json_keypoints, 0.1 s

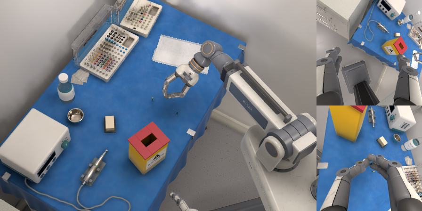R 347 -531 157, 69 21 -69, 61 -68 40, 0, tips 0 -6 144, 12 4 144, -12 8 146. L 510 -10 350, 32 -44 -84, -32 -88 35, 126, tips 0 75 145, 12 -74 147, -12 -74 147. Camera 734 295 1682, -19 -45 -87, -96 28 7
{"right": {"points": [264.6, -556.5, 239.5, 341.4, -524.2, 152.5, 353.6, -537.8, 160.5], "thumb": [0.0, -6.2, 144.4], "index": [11.5, 3.8, 144.4], "middle": [-11.5, 8.3, 146.0]}, "left": {"points": [472.2, 43.3, 450.4, 487.4, -74.5, 375.3, 533.5, 54.5, 324.4], "thumb": [0.0, 75.2, 145.4], "index": [11.5, -74.1, 146.5], "middle": [-11.5, -74.1, 146.5]}}

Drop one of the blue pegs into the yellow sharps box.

{"right": {"points": [300.1, -529.5, 267.7, 372.8, -487.3, 181.5, 386.6, -499.5, 189.5], "thumb": [0.0, -0.3, 141.6], "index": [11.5, 2.4, 144.0], "middle": [-11.5, 2.0, 143.9]}, "left": {"points": [472.2, 43.5, 450.4, 487.3, -74.3, 375.4, 533.5, 54.6, 324.5]}}
